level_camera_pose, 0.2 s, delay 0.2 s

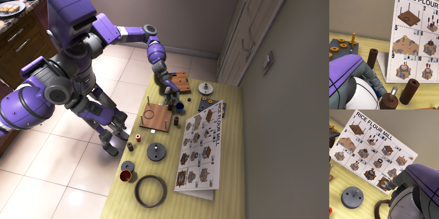R -206 612 332, 0 100 0, 97 0 -24, 85, tips 15 -12 123, 18 106 124, 4 70 117, -13 78 120. L 49 853 610, -15 66 -74, -98 -1 20, 18, tips 15 -24 125, 16 -70 125, 7 -43 74, -10 -40 66. Base. Camera 1786, 1 83 55, 100 -1 0
R448653333500600500597500476085t500500500i500500500m500500500r500500500 L512713403485566426402499520018t500500500i500500500m500500500r500500500 B500500500

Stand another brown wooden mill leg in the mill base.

R448653333500600500597500476071i497500500m503473457r503462447 Li500501500
